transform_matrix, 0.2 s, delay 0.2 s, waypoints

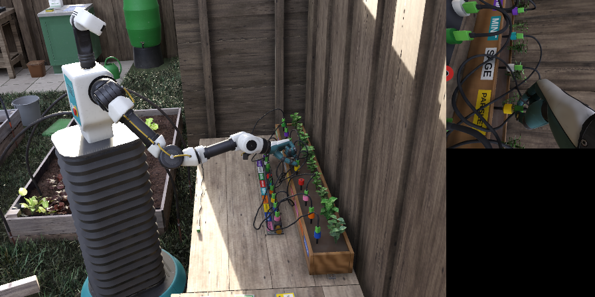R 619 -569 141, 44 -65 -62, 89 40 21, 2, tips 11 36 123, 16 61 126, 7 45 63, -10 43 56, -22 42 51. Base. Camera -405 -1825 1066, 43 78 -47, 86 -51 -6
matrix: -0.110 0.891 0.441 0.619 0.647 0.401 -0.648 -0.569 -0.754 0.215 -0.621 0.141; gripper: 0.002; thumb: 0.011 0.036 0.123; index: 0.016 0.061 0.126; middle: 0.007 0.045 0.063; ring: -0.010 0.043 0.056; little: -0.022 0.042 0.051
base: 0.000 0.000 0.000

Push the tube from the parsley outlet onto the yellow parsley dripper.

matrix: -0.178 0.906 0.384 0.623 0.623 0.406 -0.669 -0.571 -0.762 0.120 -0.637 0.150; gripper: 0.005; thumb: 0.012 0.032 0.123; index: 0.016 0.061 0.125; middle: 0.007 0.045 0.064; ring: -0.010 0.042 0.058; little: -0.021 0.041 0.051
base: 0.001 0.000 0.000
